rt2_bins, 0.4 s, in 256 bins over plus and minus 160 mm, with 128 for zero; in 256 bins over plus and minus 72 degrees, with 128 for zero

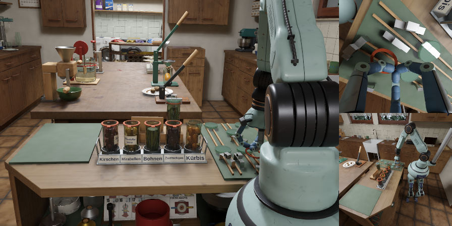R -246 -351 53, 10 -6 -99, -23 -97 3, 4, tips 0 -11 132, 8 5 131, -8 5 132. Base. Camera 407 341 465, -42 -86 -30, -90 43 3

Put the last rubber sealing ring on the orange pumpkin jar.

0 173 96 171 127 140 66 255 128 129 127 128 128 128 128 127 128 128 128 128
